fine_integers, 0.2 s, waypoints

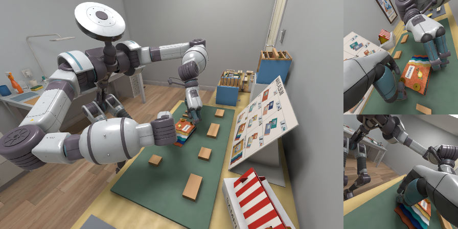R 635 -97 36, -24 34 -91, -51 75 42, 4, tips 21 46 153, 29 71 155, 6 70 155. L 724 13 58, 1 -1 -100, -77 64 -2, 15, tips 24 -33 133, 26 -84 135, 9 -54 93. Camera 1048 -542 506, -54 65 -53, 80 60 -7
63478,-9717,3606,8678,-28130,-6103,395,2108,4604,15347,2942,7059,15457,605,7021,15457,72447,1325,5801,-13263,28376,-206,1539,2438,-3309,13281,2587,-8352,13497,858,-5425,9284

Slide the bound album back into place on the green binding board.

63387,-9747,3654,8678,-28131,-6106,426,2129,4606,15352,2940,7006,15466,578,7039,15479,72597,1327,5774,-13183,28395,-257,1666,2451,-3230,13288,2592,-8447,13510,859,-5432,9331
